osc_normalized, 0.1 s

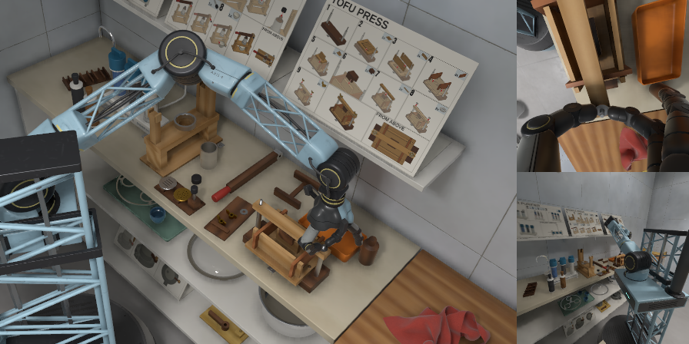R -209 -731 154, -6 -1 -100, 24 -97 0, 15, tips 0 -21 158, 30 101 173, 0 17 160, -30 100 173. Camera -1097 -153 1422, 66 -27 -70, -30 -95 9

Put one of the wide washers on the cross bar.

[0.000, 0.000, 0.000, 0.000, 0.000, 0.000, 1.00, 0.000, 0.000, 0.000, 0.000, 0.000, 0.000, 0.000, 0.000, 0.000, 0.000, 0.000, 0.000]
